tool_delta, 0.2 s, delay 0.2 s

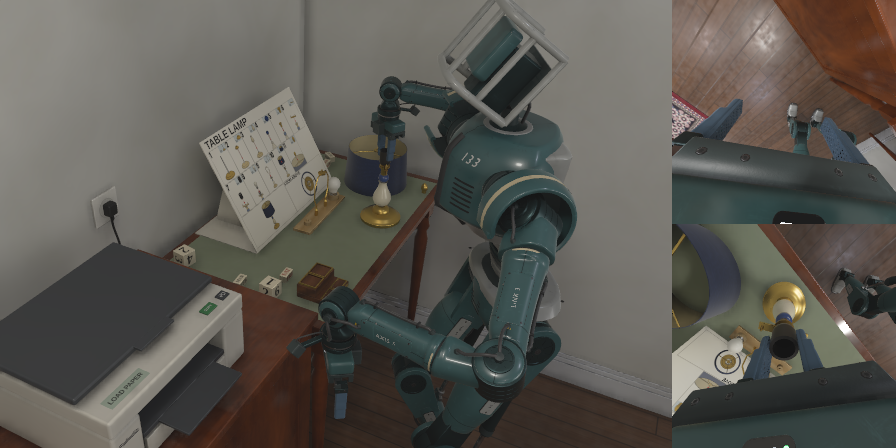R 187 935 1883, 0 100 0, 54 0 -84, 34. L 37 1005 974, 0 100 -1, -13 1 99, 110. Base. Camera 1885, 2 54 84, 100 -4 0

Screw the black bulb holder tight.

R500500500500501524495 L500500500 B500500500
